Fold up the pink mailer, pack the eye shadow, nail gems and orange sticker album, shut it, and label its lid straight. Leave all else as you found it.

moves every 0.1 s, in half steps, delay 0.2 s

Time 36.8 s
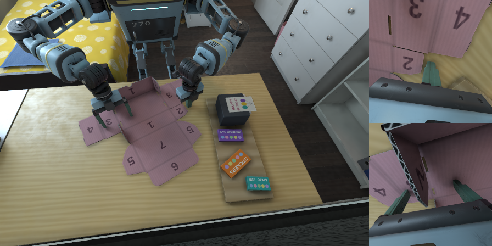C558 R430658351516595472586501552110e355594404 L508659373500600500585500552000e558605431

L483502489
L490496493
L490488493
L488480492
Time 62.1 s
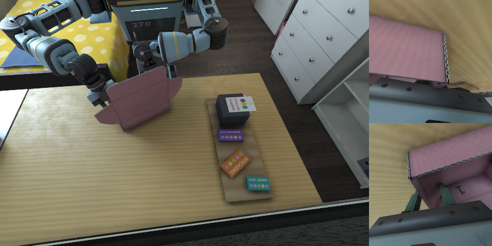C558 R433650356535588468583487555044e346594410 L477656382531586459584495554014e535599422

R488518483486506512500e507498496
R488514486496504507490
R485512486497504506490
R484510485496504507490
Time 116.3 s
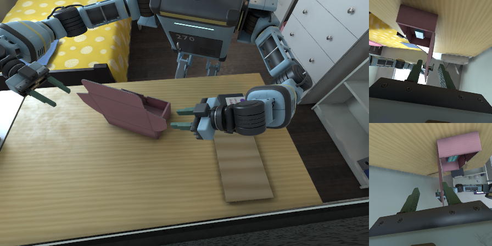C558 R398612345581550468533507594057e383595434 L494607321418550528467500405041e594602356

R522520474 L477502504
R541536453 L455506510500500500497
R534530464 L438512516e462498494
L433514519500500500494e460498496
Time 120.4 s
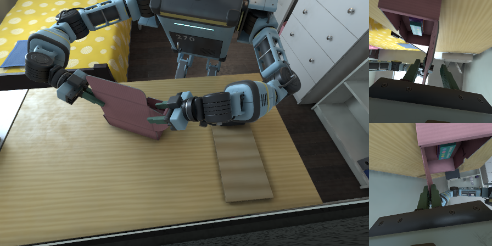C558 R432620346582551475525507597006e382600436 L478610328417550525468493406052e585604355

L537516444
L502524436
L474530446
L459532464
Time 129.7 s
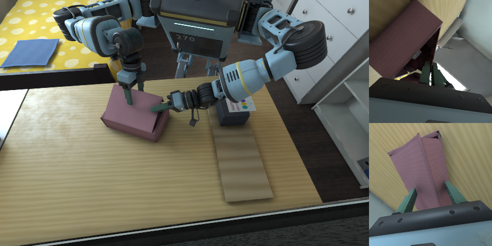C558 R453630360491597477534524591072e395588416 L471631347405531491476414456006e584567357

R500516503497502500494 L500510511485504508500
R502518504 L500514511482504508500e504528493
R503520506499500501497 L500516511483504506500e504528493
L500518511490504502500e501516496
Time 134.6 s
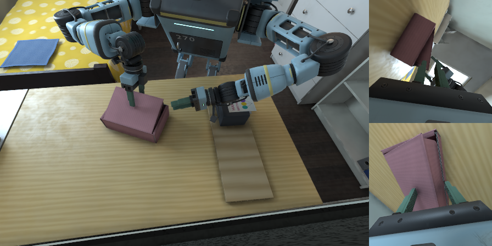C558 R454635363493598479528522593077e394590417 L490629350403521487482405474022e610577361

R505518515528500491500
R503518511527500492500e511504488
R503518508525500494500
R502516504522500494500
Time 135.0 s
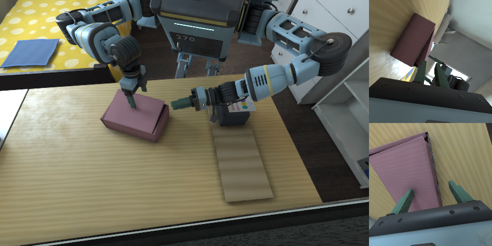C558 R455637366500600498529502596089e396592415 L490629350403521487482405474022e610577361

R500510503515500495500
hold
R500502503
R500500503
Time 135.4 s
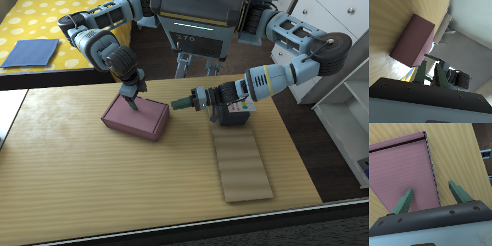C558 R455639366503599511529488595089e398592413 L490629350403521487482405474022e610577361

hold
R500498500
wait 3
R500496500 L500496500
R500486500e501506501 L500486500e501492501
R500472500e506506503 L500474500499500501500e503480503
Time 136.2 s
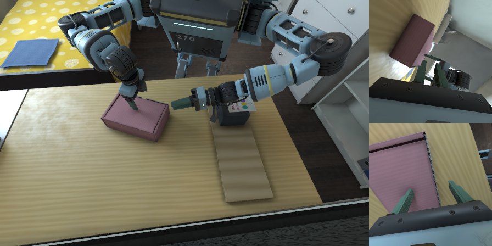C558 R455639367503599512529488595088e398592413 L490629350403521487482405474022e610577361

R500460500497500500500e507494504 L500460500e502466504
R500452500e509482503 L500452500e502456507
R500444500e510476501 L500444500e503450508
R500442500e511472500 L500442500499500499500e505450510
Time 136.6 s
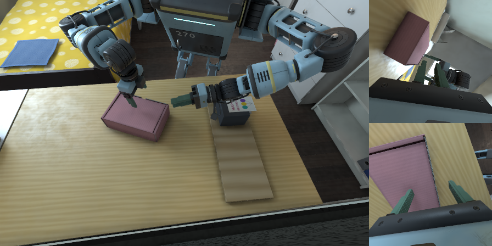C558 R455632367503599511529489595088e399591413 L490621350403520487483405475022e610570362

R500450500e510470501 L500448500e503454508
R500454500e509468503 L500454500e502458507
R499456499e507466504 L500456500e500460506
R500454500e507464504 L500454500e502460507
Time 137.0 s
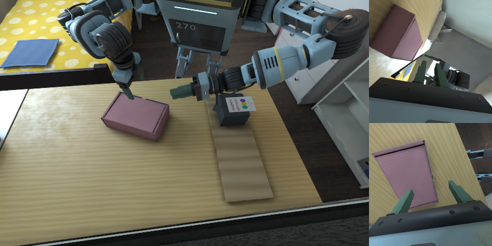C558 R455620367503599511529489595088e401584414 L490610350403521486483405476022e611559364

R500458500e507466504 L500458500e502462507
R500458500e510468504 L500458500e502464507
R500458500e510468507 L500458500e502464507
R500458500e510466507 L500456500e503464508
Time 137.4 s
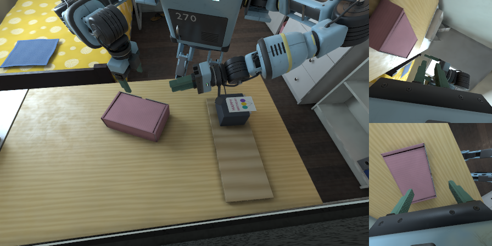C558 R455610367503599511529489595088e403577414 L490600350403521486483405476022e611551365

R500466500e512472508 L500464500e503472508
R501478501e513476510 L500478500e502484507
Re512490508 L500494500503500500500e502496507
R500504500503500500500
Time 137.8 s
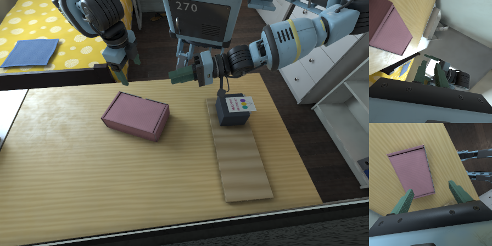C558 R455602367503599511529489595088e405572415 L490592350403521487483405476022e612546367

R499506501 L500506500
hold
L500494500
hold
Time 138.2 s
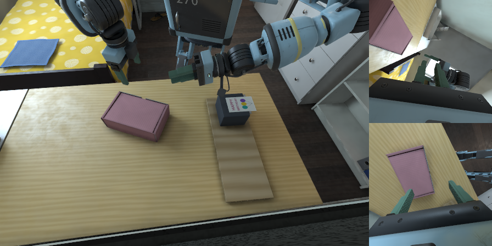C558 R455602367504599512529487595088e406571417 L490592350403521487482405474022e612546367

R494500497499500499490 L507500501499502501500
R487506493497500497500e489494509 L521504501499504501500e539548514
R481510493497500497500e482490513 L534510499499504501500e552564521
R480508492497500497500e482488513 L539512496497504500500e542532520
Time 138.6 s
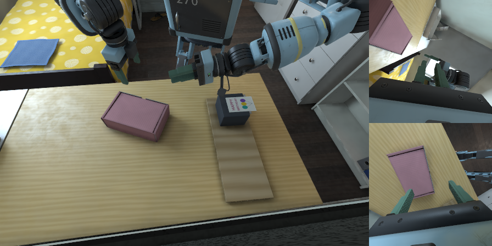C558 R455602366504599511529488595079e405570417 L491592351403521488483405475022e616550369

R480510492496500496490e482488513 L538512497496504502503e524492512
R468514487494502495500e477486519 L551514498496508504500e523468513
R454526482494502492500e471488528 L576528501496512504500
R444528478491502489490e470496532 L598532498494514503500e545476528
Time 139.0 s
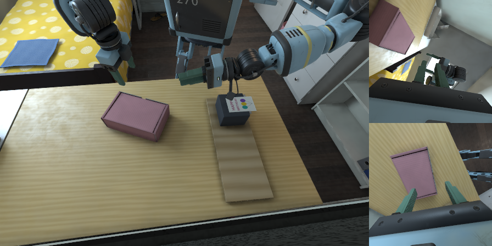C558 R450605365507599509529490595068e401568421 L500594350402519490483404478025e623551372

R438534475488502489500e473510535 L610536500493516504500e556504539
R433538475488502489490e477518533 L619542499493516507500e562526545
R430536472488500486500e480516530 L620540498492518506500e561536549
R430538472488500486490 L622544499493518504503e554544551
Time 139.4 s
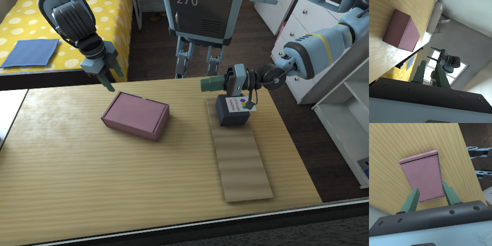C558 R438612360515599502529493595052e395569428 L521602350401516500485403483025e634551380

R430536472488502489500 L622542499493518504500e545544548
R434534474488502489500 L622542499492518506500e531536537
R441536478491502489500 L622544499492518506500e516526521
R453524480491502492500 L619540496492516506500e504518507
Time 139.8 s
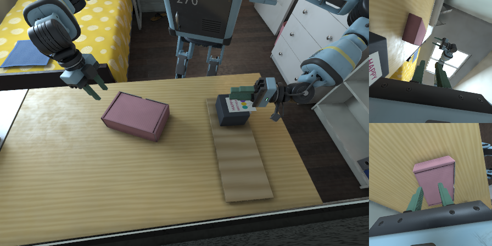C558 R424619354523597495529498596038e393571432 L545610350401513511486402489028e643558389

R476514491 L620542498492516506500e496520499
R493500496499500499497 L620540498492518506500
R500498500500500500500 L616540497492518506503
R501502501 L600540498492516506500
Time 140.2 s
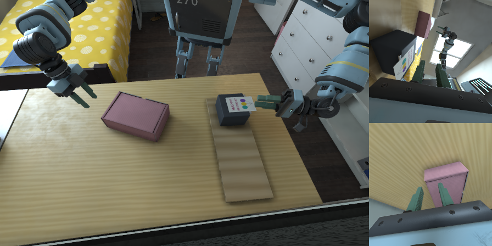C558 R415624351530595490530501595038e393574433 L575620350403509524490401497028e644564391

L567538502493512504500
R500500500 L520534508496508504500
L472532512
L442530514
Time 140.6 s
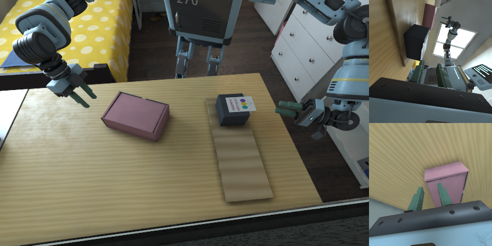C558 R415624351530595490530501595035e393574433 L594629350406508533492400502031e639572388

L438524516
L451518514
L475510506
L493504502
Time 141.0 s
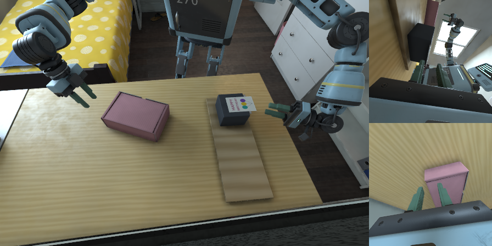C558 R415624351530595490530501595035e393574433 L583635354406507534494400502031e638574387

hold
hold
L487500505500500500494
L476502511500500500487
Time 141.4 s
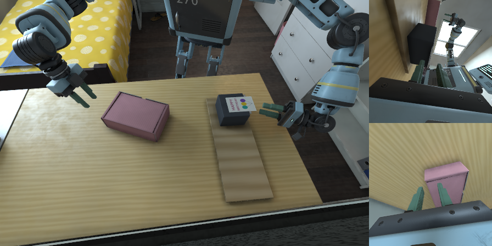C558 R415624351530595490530501595035e393574433 L581636354406507534494400503031e637575387

L469504512
L468504514
L472502512
L480502509500500500482
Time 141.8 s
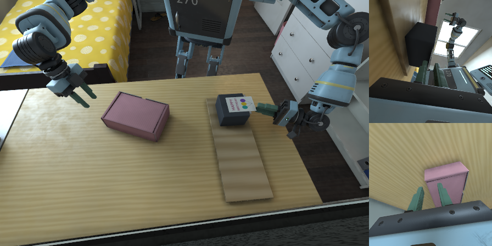C558 R415624351530595490530501595035e393574433 L576636356406507534494400503018e638574387

L489500506
L496500502
hold
hold
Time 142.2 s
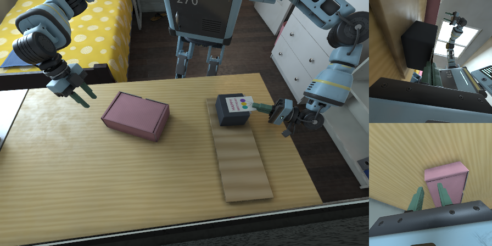C558 R415624351530595490530501595035e393574433 L573636358406506534494400502000e638574388

hold
L499500501
L501488501
L506470503500500500500
L510448504500500506500
